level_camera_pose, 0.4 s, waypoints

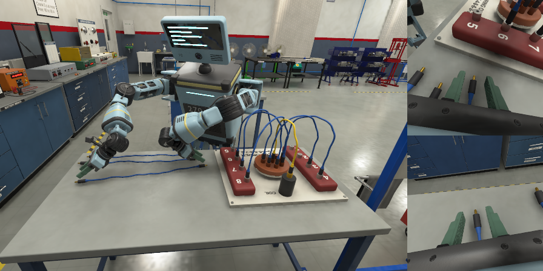R -516 548 734, -77 61 -20, -26 -1 96, 40. L 3 545 871, 75 63 21, 27 1 -96, 38. Base. Camera 604, 1 44 90, 100 -3 0
R371637433423561480474499596040 L501636468575563521527501404038 B500500500

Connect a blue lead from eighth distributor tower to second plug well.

R370647433424561480474499596026 L501647468575562521526501403026
